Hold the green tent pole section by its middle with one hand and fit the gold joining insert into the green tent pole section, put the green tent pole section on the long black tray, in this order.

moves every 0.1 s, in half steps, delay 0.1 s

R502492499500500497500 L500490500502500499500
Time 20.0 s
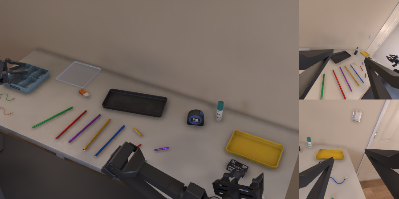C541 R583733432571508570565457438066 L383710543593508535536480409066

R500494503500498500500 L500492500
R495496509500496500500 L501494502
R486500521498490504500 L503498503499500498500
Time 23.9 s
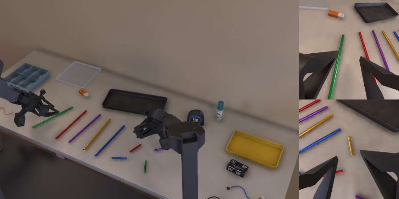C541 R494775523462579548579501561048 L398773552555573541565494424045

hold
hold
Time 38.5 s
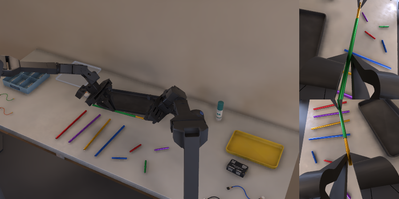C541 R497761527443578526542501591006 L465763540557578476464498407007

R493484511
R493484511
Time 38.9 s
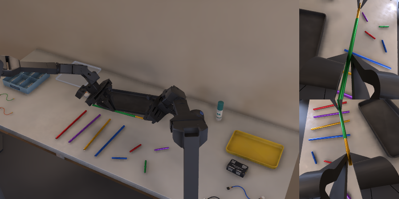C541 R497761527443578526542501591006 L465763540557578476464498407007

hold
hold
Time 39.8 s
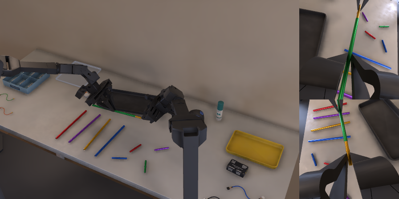C541 R495761528443578526543501590006 L465763541557578476464498407007

R456482510 L507488484
R449482507 L509488480
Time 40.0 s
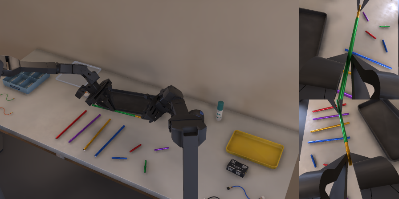C541 R494762529443578526543501590006 L465763541557579476464498407008

R445480506505494503500 L510486474
R447480504 L510486471499504496500
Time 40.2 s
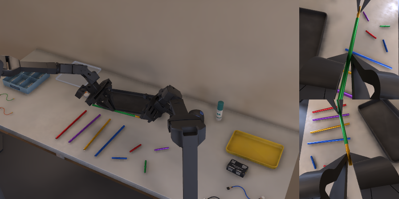C541 R492762529443578526544502590006 L465763541557579477464498407008

R450480502507492502500 L512486470
R454480501 L510486471499504496500
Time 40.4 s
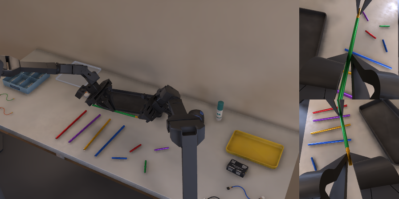C541 R490762529442577526543501590006 L465763540557579476464498407007

hold
hold
R475480504504496502500 L509486485
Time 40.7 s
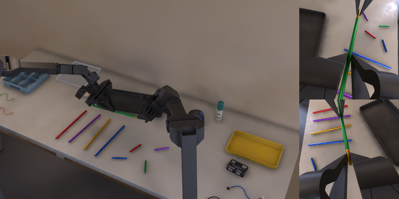C541 R490762529443578526543501590006 L465763540557579476464498407007

R489478509505498503500 L506486495499500496500
R499478511505500503500 L506486501
R504478512505502503500 L504486505499498496500
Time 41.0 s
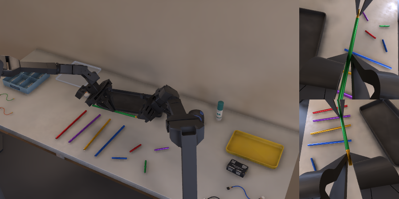C541 R490762530443578526543501590006 L465763540557579476464498407007

R507480512 L505486506
hold
L504486505
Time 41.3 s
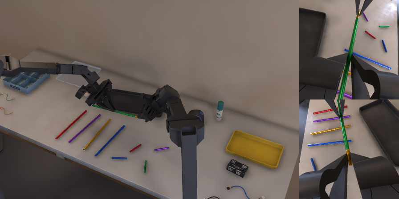C541 R491762530442577527543501590006 L465763541557578476464497407007

hold
R504480512
R500480510 L504486502
R496480508506500501521 L503488497
R493480508
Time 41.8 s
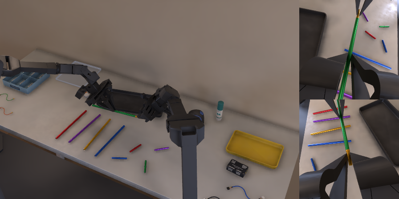C541 R491762530442577527543501590007 L465763541557578476464497407007

hold
L505486496500502497500
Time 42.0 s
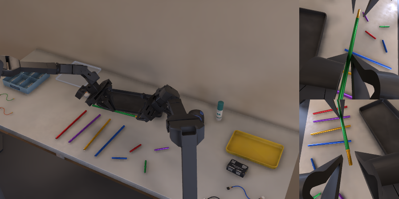C541 R490762530442577527543501590027 L465763541557578476465498407007

R498480507
R504474505
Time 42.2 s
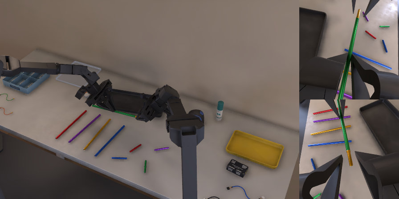C541 R490762530442577526543501590027 L465764541557578476464497407007

R513466500504500502509 L506484501502500496500
R528450490 L509484505
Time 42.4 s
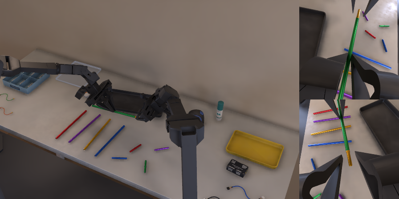C541 R490762530442577526543501590027 L464764540557579476464497407007

R548432479506500501510 L514484514503498497500
R563414454 L522484534502496499500
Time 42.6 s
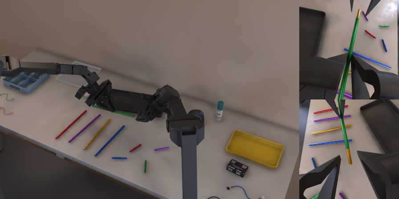C541 R492761529442577525542503591041 L464764540557579476464497407007

R569410429508502501503 L532484556503494500500
R566420416 L544486583503492500500
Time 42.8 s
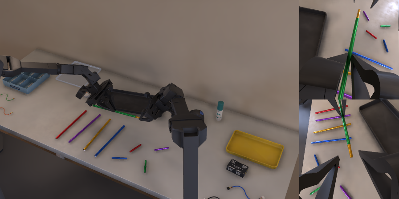C541 R497756525442577525542502591044 L466764542556579476465497406007

R556432419 L554488605506488501500
R540446435 L563490619508486501500
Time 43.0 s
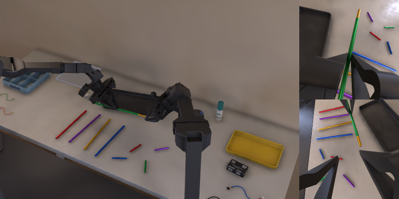C541 R502753520442577526543502590044 L468764546556580477466497406007

R524458453 L565490622510486500500
R510466471 L563492616513488497500
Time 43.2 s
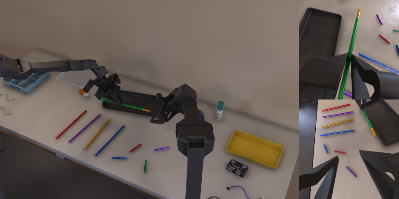C541 R506749514442577526543502590044 L474765558555581482471498404007

L556496604513488494500
L540508575
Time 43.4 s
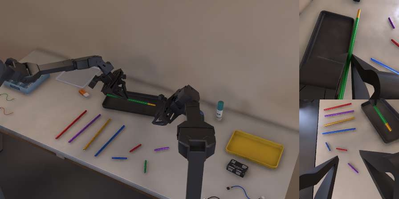C541 R507749512442577526543502590044 L479766567556582486474501403007

L526518548508494494500
L514518524506498495500
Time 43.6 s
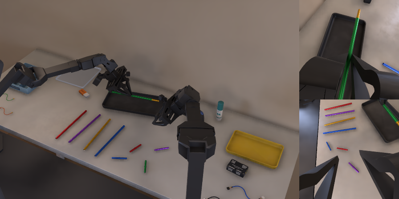C541 R507749511442577526543502590044 L481769573556582489477503403007

L512510511
L507498505
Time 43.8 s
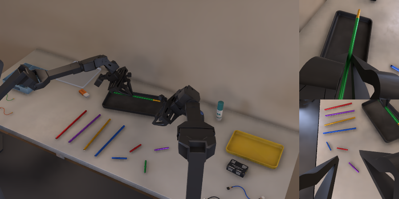C541 R507749511442577526543502590044 L482772574557582490478504403007

hold
hold
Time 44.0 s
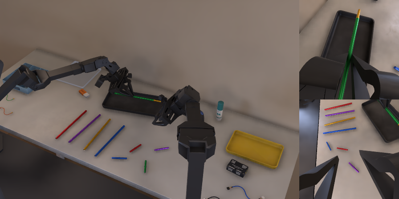C541 R507749511442577526543502590044 L482773575557582491478505403007

hold
hold
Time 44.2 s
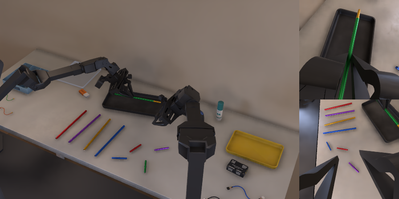C541 R507749511442577526543502590044 L482774575557582491478505403007

L501492502499502496500
L500502503498502494500
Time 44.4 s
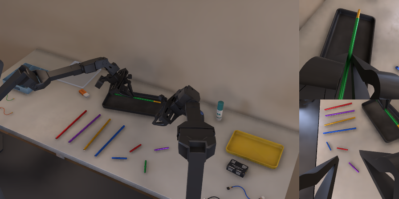C541 R507749511442577526543502590044 L482774575557582491477505403007

L499510506497502493500
L498514510495500494500
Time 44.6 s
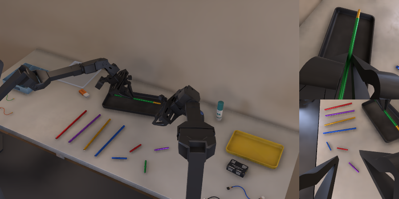C541 R507749511442577526543502590044 L482776574557581489476504403007

L500516510
L501520507
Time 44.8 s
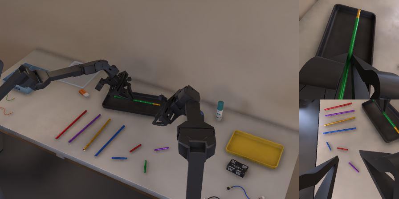C541 R507749511442577526543502590044 L482778575558581488476503403007

L501522504
L501514502
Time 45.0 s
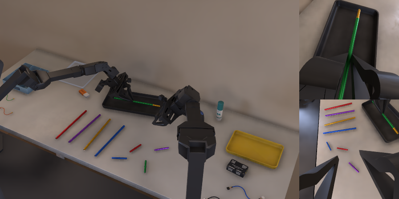C541 R507749511442577526543502590044 L482780575558581488476502403007

L503504500
hold
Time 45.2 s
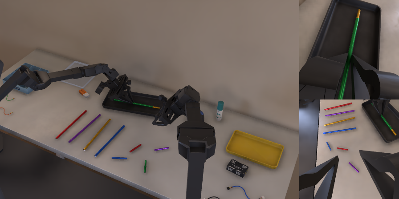C541 R507749511442577526543502590044 L481783575558581488476502403007

hold
hold
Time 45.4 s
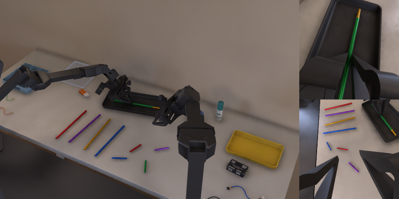C541 R507749511442577526543502590044 L482783575558580488476502403007

L503488503500500497510
L503488503500500497506
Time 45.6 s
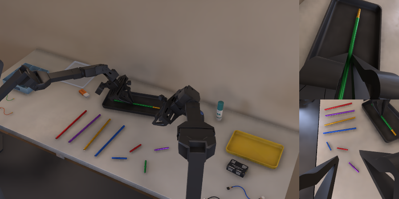C541 R507749511442577526543502590044 L482783575558580488476502403017

hold
hold
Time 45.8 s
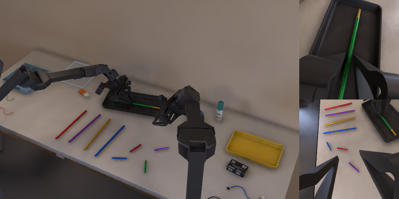C541 R507749511442577526543502590044 L482783575558580487476502403014

L503484503
L503476503
L503460503
L503438503
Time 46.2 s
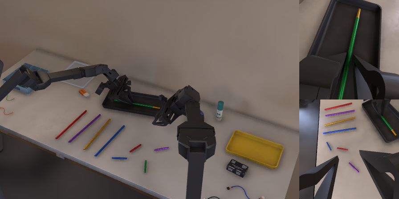C541 R507749511442577526543502590044 L482783575558580487476502403013

L503408503
L502378506
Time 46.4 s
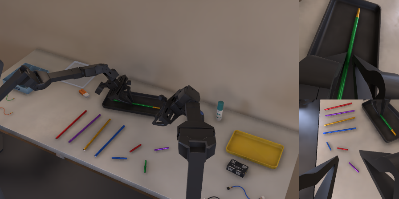C541 R507749511442577526543502590044 L481782575557581486476500403013

L494352502505500491510
L482332494
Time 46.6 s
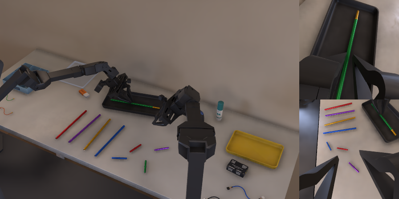C541 R507749511442577526543502590044 L480778574555582486476499403013

L463324486507500487517
L441338475
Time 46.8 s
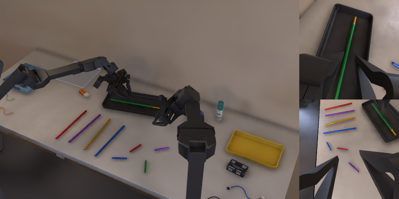C541 R507749511442577526543502590044 L480772574556582486476500403023

L432364473504498492509
L436384477
